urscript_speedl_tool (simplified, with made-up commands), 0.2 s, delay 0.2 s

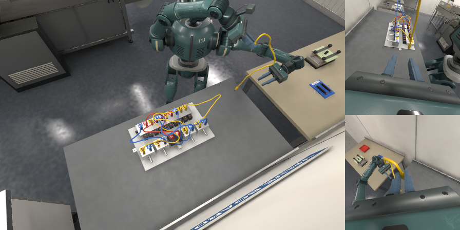R 338 485 618, 79 57 -24, -29 0 -96, 11. L 540 802 693, -86 43 -29, -33 0 95, 32. Base. Camera 1955, 1 87 50, 100 -1 0

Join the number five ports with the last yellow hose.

right: speedl(in_tool([0.000, 0.000, 0.000, 0.00, 0.00, 0.00]), a=5)
right: rq_move(255)
left: speedl(in_tool([-0.005, 0.030, 0.149, -0.03, 0.07, 0.00]), a=5)
left: rq_move(181)
set_base([0.000, 0.000, 0.00])
